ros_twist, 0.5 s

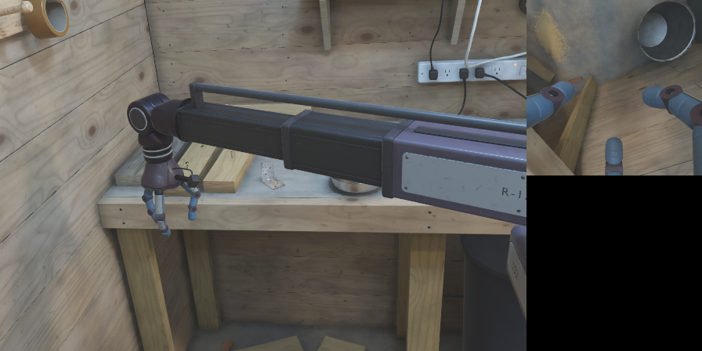R 784 -345 98, 0 1 -100, 82 57 0, 66, tips 0 -48 147, 33 19 147, -33 19 147. Camera 360 645 687, 19 -88 -43, -98 -17 -8

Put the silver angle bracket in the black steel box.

twist: {linear: {x: -0.091, y: -0.248, z: 0.000}, angular: {x: -0.01, y: 0.01, z: -0.91}}
gripper: {position: 0.039}
thumb: {thumb_x: 0.000, thumb_y: 0.025, thumb_z: -0.003}
index: {index_x: -0.018, index_y: -0.010, index_z: -0.005}
middle: {middle_x: 0.018, middle_y: -0.010, middle_z: -0.005}
